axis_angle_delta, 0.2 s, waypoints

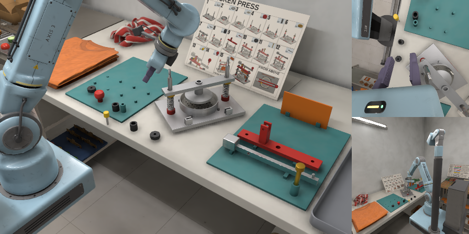R 463 -81 1035, -23 46 -86, 89 45 0, 36. Base. Camera -251 -755 1580, 63 51 -59, 62 -78 -2

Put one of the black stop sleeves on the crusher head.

position: -2.9 1.2 -5.4; rotation: 0.32 0.17 -0.93 6.8; gripper: 3.5
base: 0.0 0.0 0.0
